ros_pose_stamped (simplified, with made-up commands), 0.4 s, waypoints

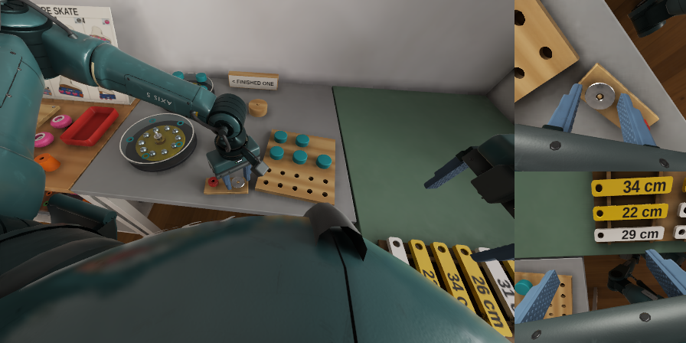R 303 -238 184, 0 1 -100, -93 -36 -1, 106. L 352 155 32, -1 0 -100, -74 67 0, 45. Base. Head 17 54. Camera 99 22 465, 56 17 -81, 30 -96 0
right_pose: {position: {x: 0.3035, y: -0.2385, z: 0.1837}, orientation: {x: -0.825, y: 0.565, z: 0.002, w: 0.006}}
right_gripper: {position: 0.1065}
left_pose: {position: {x: 0.3518, y: 0.1551, z: 0.0320}, orientation: {x: 0.406, y: -0.914, z: 0.000, w: 0.003}}
left_gripper: {position: 0.0447}
base: {forward: 0.0000, left: 0.0000, turn_left: 0.000}
head: {pan: 0.301, tilt: 0.949}

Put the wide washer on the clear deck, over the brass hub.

left_pose: {position: {x: 0.3526, y: 0.1554, z: 0.0318}, orientation: {x: 0.407, y: -0.914, z: 0.000, w: 0.002}}
left_gripper: {position: 0.0257}
base: {forward: 0.0001, left: 0.0000, turn_left: 0.000}
head: {pan: 0.300, tilt: 0.949}
